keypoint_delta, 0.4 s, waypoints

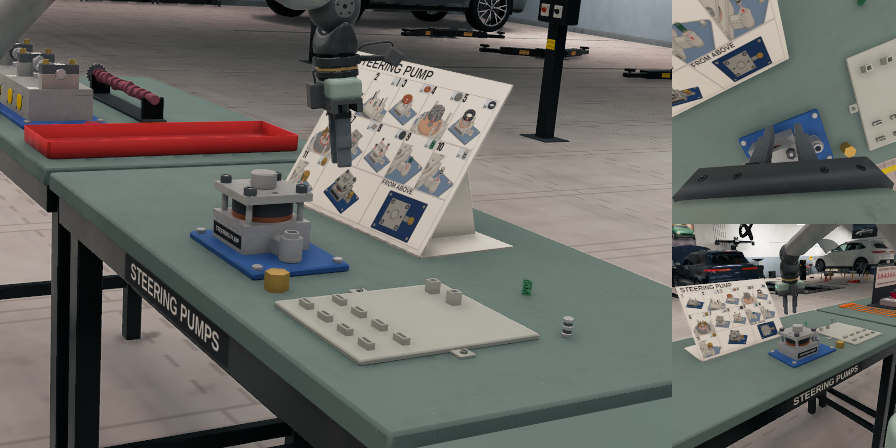R 32 316 1617, 12 99 -1, 23 -4 -97, 28. Base. Camera 460, 2 25 97, 100 -7 0

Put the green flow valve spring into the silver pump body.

R567509459500502477554486516 B500501500
